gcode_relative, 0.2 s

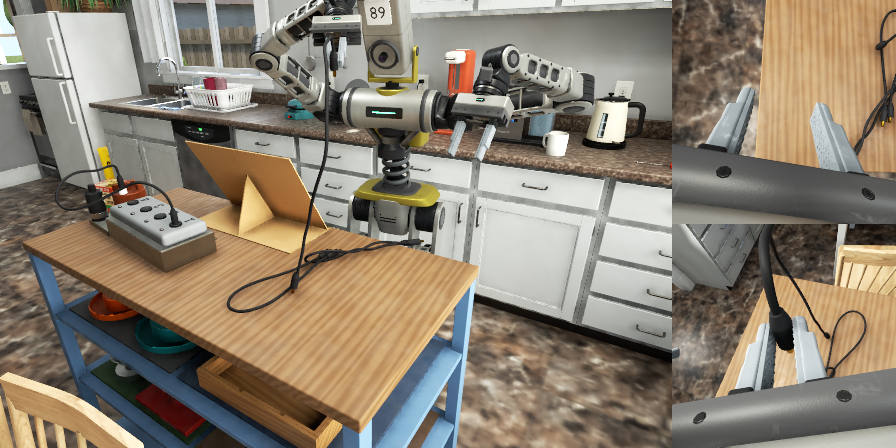R 469 16 1403, 74 27 -61, 34 -94 0, 17. L 467 315 1224, 57 -16 -81, -27 -96 0, 50. Base. Camera 1382 473 1471, -81 -41 -41, -44 90 -3

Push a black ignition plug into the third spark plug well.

T1 G91 G1 X0.1 Y-0.1 Z-15.6 A0.0 B0.0 C0.0 S0.0
T2 G91 G1 X7.3 Y-30.2 Z-28.7 A-1.2 B-3.1 C-2.5 S50.4
